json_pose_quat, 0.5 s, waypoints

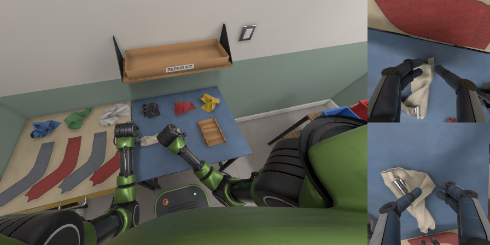R 434 -26 850, 0 0 -100, -97 26 0, 27, tips 0 -23 145, 12 22 146, -12 22 146. L 515 188 837, 0 0 -100, 99 10 0, 23, tips 0 21 145, 12 -20 147, -12 -19 147. Base. Camera 99 -15 1604, 51 -12 -85, -23 -97 0
{"right": {"position": [0.434, -0.026, 0.850], "rotation": [0.000, -0.609, 0.793, -0.003], "gripper": 0.027, "thumb": [0.000, -0.023, 0.145], "index": [0.012, 0.022, 0.146], "middle": [-0.012, 0.022, 0.146]}, "left": {"position": [0.515, 0.188, 0.837], "rotation": [0.000, -0.670, -0.743, 0.001], "gripper": 0.023, "thumb": [0.000, 0.021, 0.145], "index": [0.012, -0.020, 0.147], "middle": [-0.012, -0.019, 0.147]}, "base": [0.000, 0.000, 0.000]}

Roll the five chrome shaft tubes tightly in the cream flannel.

{"right": {"position": [0.426, -0.012, 0.848], "rotation": [0.000, -0.609, 0.793, 0.000]}, "left": {"position": [0.519, 0.192, 0.831], "rotation": [0.000, -0.669, -0.743, 0.000], "gripper": 0.024, "thumb": [0.000, 0.021, 0.146], "middle": [-0.012, -0.020, 0.147]}}
